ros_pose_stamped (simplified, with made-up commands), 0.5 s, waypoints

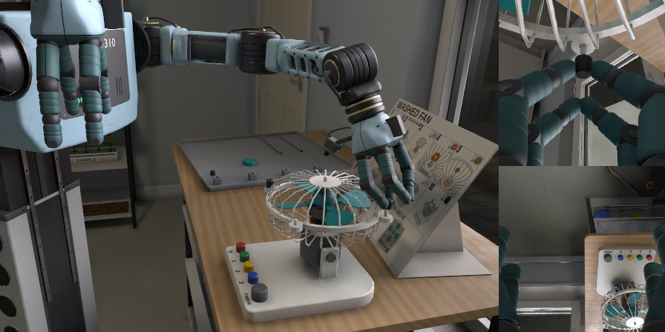R 343 -292 370, 0 0 -100, -57 82 1, 112, tips 19 -66 131, 19 66 131, -19 66 131, -19 -66 131. L 670 25 201, 44 -17 -88, 33 94 -2, 9, tips 18 14 130, 19 -12 130, -19 -7 130, -19 4 131. Base. Camera 676 -653 483, -34 88 -34, 93 36 1
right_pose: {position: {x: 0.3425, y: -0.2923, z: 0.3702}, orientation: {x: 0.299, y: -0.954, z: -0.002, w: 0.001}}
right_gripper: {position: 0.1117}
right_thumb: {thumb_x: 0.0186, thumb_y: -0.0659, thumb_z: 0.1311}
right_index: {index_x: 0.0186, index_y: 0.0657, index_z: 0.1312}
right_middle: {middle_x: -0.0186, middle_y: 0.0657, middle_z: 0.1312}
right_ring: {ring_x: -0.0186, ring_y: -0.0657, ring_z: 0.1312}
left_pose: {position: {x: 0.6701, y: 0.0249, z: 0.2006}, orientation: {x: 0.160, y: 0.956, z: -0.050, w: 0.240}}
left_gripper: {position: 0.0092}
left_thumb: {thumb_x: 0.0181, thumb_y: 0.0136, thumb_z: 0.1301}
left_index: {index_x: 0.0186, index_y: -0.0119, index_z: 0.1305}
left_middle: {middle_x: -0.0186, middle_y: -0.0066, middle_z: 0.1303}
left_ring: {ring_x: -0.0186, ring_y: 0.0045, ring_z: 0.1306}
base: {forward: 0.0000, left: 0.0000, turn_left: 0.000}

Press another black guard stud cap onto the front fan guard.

right_pose: {position: {x: 0.3425, y: -0.2918, z: 0.3704}, orientation: {x: 0.299, y: -0.954, z: -0.002, w: 0.001}}
left_pose: {position: {x: 0.6691, y: 0.0266, z: 0.1902}, orientation: {x: 0.157, y: 0.956, z: -0.061, w: 0.240}}
left_gripper: {position: 0.0000}
left_thumb: {thumb_x: 0.0182, thumb_y: 0.0056, thumb_z: 0.1271}
left_index: {index_x: 0.0186, index_y: 0.0026, index_z: 0.1240}
left_middle: {middle_x: -0.0186, middle_y: 0.0066, middle_z: 0.1244}
left_ring: {ring_x: -0.0186, ring_y: -0.0089, ring_z: 0.1237}
base: {forward: -0.0001, left: 0.0001, turn_left: 0.000}
